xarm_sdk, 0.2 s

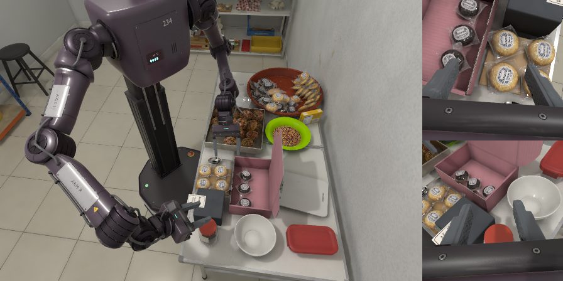R 558 -210 240, 12 85 -52, 99 -14 0, 50. L 396 65 142, 50 -41 -76, -64 -77 0, 82. Base. Camera 830 -388 971, -49 42 -77, 67 74 -3
right.set_servo_cartesian([557.6, -210.1, 240.4, -180.0, -59.0, 81.9])
right.set_gripper_position(385)
left.set_servo_cartesian([395.7, 65.1, 141.9, -179.7, -40.1, -39.7])
left.set_gripper_position(637)
base.move(0.0, 0.0, 0.0)

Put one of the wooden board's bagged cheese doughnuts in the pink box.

right.set_servo_cartesian([557.8, -212.0, 239.8, -179.9, -59.0, 81.9])
left.set_servo_cartesian([395.7, 63.1, 141.9, -179.8, -40.1, -39.6])
base.move(3.7, -36.9, 4.0)
